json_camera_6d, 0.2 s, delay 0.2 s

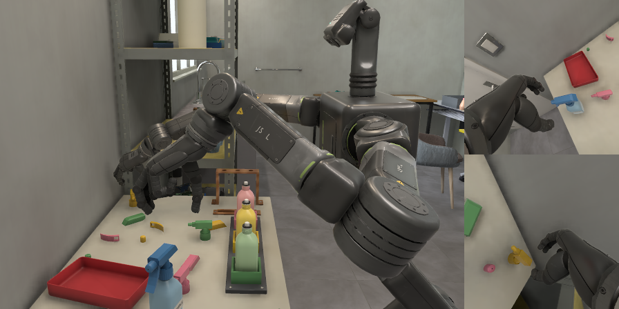R -371 98 1419, -13 74 66, -96 6 -26, 46, tips 15 16 124, 23 77 125, 6 77 125, -10 40 66, -21 39 60. L -108 92 697, 0 96 27, 100 1 -2, 68, tips 15 -5 124, 24 -88 125, 6 -89 125, -10 -40 66, -22 -39 59. Base. Camera 564, 0 -97 -26
{"right": {"position": [-0.371, 0.098, 1.419], "rotation": [0.230, 0.674, -0.702, -0.965, 0.062, -0.256], "gripper": 0.046, "thumb": [0.015, 0.016, 0.124], "index": [0.023, 0.077, 0.125], "middle": [0.006, 0.077, 0.125], "ring": [-0.010, 0.040, 0.066], "little": [-0.021, 0.039, 0.060]}, "left": {"position": [-0.108, 0.092, 0.697], "rotation": [0.023, -0.265, 0.964, 1.000, 0.011, -0.021], "gripper": 0.068, "thumb": [0.015, -0.005, 0.124], "index": [0.024, -0.088, 0.125], "middle": [0.006, -0.089, 0.125], "ring": [-0.010, -0.040, 0.066], "little": [-0.022, -0.039, 0.059]}, "base": [0.000, 0.000, 0.000]}

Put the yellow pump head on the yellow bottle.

{"right": {"position": [-0.367, 0.125, 1.425], "rotation": [0.223, 0.674, -0.704, -0.967, 0.061, -0.248], "gripper": 0.021, "thumb": [0.015, 0.029, 0.124], "index": [0.023, 0.064, 0.125], "middle": [0.006, 0.064, 0.125], "ring": [-0.010, 0.040, 0.066], "little": [-0.021, 0.039, 0.059]}, "left": {"position": [-0.110, 0.093, 0.697], "rotation": [0.024, -0.266, 0.964, 1.000, 0.009, -0.022], "gripper": 0.068, "thumb": [0.015, -0.006, 0.124], "index": [0.024, -0.088, 0.125], "middle": [0.006, -0.089, 0.125], "ring": [-0.010, -0.040, 0.066], "little": [-0.021, -0.039, 0.059]}, "base": [0.000, 0.000, 0.000]}
